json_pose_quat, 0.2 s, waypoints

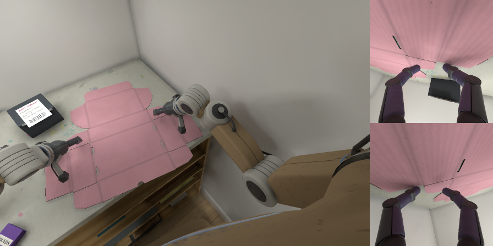R 535 -183 24, 62 14 -77, 11 96 27, 47, tips 0 -32 146, 0 31 147. L 542 171 23, 63 -12 -77, -10 97 -23, 47, tips 0 32 146, 0 -31 146. Base. Head -27 52. Camera 88 -34 555, 55 -28 -79, -46 -89 0
{"right": {"position": [0.535, -0.183, 0.024], "rotation": [0.321, 0.095, 0.936, 0.110], "gripper": 0.047, "thumb": [0.000, -0.032, 0.146], "index": [0.000, 0.031, 0.147]}, "left": {"position": [0.542, 0.171, 0.023], "rotation": [0.326, -0.087, 0.937, -0.092], "gripper": 0.047, "thumb": [0.000, 0.032, 0.146], "index": [0.000, -0.031, 0.146]}, "base": [0.000, 0.000, 0.000], "head": [-0.474, 0.905]}

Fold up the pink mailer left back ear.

{"right": {"position": [0.518, -0.180, 0.020], "rotation": [0.315, 0.104, 0.936, 0.113], "gripper": 0.050, "thumb": [0.000, -0.035, 0.146], "index": [0.000, 0.032, 0.147]}, "left": {"position": [0.534, 0.172, 0.018], "rotation": [0.323, -0.081, 0.939, -0.091], "gripper": 0.051, "thumb": [0.000, 0.036, 0.147], "index": [0.000, -0.032, 0.147]}}
